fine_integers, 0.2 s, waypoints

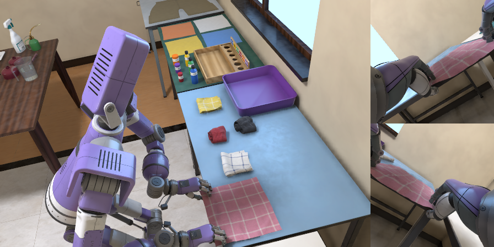R 395 -214 763, 56 7 -83, 82 8 56, 20, tips 15 31 124, 21 65 126, 4 67 126, -13 62 122. L 376 -16 763, 56 3 -83, -83 -5 -56, 21, tips 15 -30 125, 21 -65 126, 4 -66 126, -13 -62 122. Base. Camera 367 -804 1876, -2 75 -66, 99 -9 -13
39522,-21395,76321,17935,19925,6225,1980,1528,3103,12448,2100,6475,12577,370,6691,12599,-1289,6217,12197,37628,-1563,76320,-19306,18257,-5572,2067,1508,-2997,12459,2110,-6480,12569,378,-6649,12561,-1260,-6177,12190,0,0,0

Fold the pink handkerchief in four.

39638,-21453,76472,18277,20281,5758,1097,1528,3503,12448,2100,5875,12577,370,5991,12499,-1289,5917,12197,37771,-1524,76571,-19662,18594,-5117,1150,1508,-3497,12459,2110,-5880,12569,378,-6049,12561,-1259,-5915,12189,-11,5,0
